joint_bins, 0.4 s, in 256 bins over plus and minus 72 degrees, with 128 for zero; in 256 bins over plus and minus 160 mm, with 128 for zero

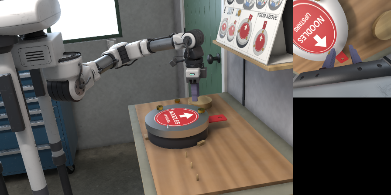R joints -61 93 77 108 -96 -101 155, 707 59 136, 1 1 -100, 40 92 1, 41. Torso joints 650. Base. Camera 426 -1020 564, 8 93 -35, 99 -12 -10

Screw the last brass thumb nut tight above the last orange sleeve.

109 133 132 122 125 133 115 94 126 128 128 128
